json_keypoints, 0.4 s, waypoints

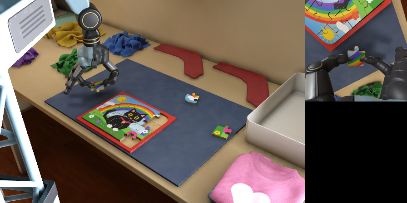R 663 22 816, 0 1 -100, -31 95 1, 40, tips 0 -33 158, 30 115 165, 0 31 161, -30 113 166. Camera -423 -435 1520, 81 18 -56, 19 -98 -4
{"arm": {"points": [663.5, 20.3, 935.7, 672.4, -7.0, 815.3, 653.6, 50.5, 816.1], "thumb": [0.0, -32.9, 158.2], "index": [30.3, 114.8, 165.0], "middle": [0.0, 30.8, 160.6], "ring": [-30.3, 113.0, 165.9]}}

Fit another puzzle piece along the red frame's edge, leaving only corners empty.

{"arm": {"points": [613.3, -50.2, 935.3, 605.4, -69.6, 815.0, 623.2, -27.9, 815.6], "thumb": [0.0, -30.5, 157.4], "index": [30.3, 113.4, 165.5], "middle": [0.0, 27.7, 159.5], "ring": [-30.3, 113.1, 165.8]}}
